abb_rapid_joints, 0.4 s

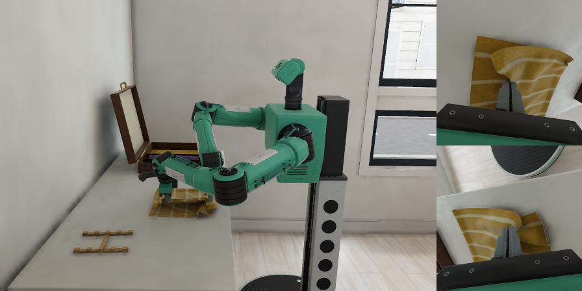R joints 99 -19 -108 83 -74 97 -82, 407 154 66, -1 -46 -89, -1 89 -46, 2. L joints 78 49 -84 103 99 -66 -130, 583 157 64, 1 -47 -88, 0 -88 47, 2. Torso joints 599. Base. Camera 405 1667 686, -2 -97 -25, -100 1 2
T_ROB_R: MoveAbsJ [99.3,-18.9,-107.9,83.3,-73.9,97.4,-81.8], vmax, fine, tool0;
T_ROB_R: g_MoveTo 1.7;
T_ROB_L: MoveAbsJ [78.1,49.1,-84.4,102.9,98.8,-65.7,-130.2], vmax, fine, tool0;
T_ROB_L: g_MoveTo 1.8;
Set_torso [598.9];
Set_base [0.0,0.0,0.0];

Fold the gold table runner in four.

T_ROB_R: MoveAbsJ [98.1,-15.3,-106.3,87.6,-77.5,90.2,-80.4], vmax, fine, tool0;
T_ROB_R: g_MoveTo 2.8;
T_ROB_L: MoveAbsJ [80.7,46.9,-87.4,102.9,93.5,-71.2,-125.8], vmax, fine, tool0;
T_ROB_L: g_MoveTo 2.8;
Set_base [0.1,0.1,0.0];
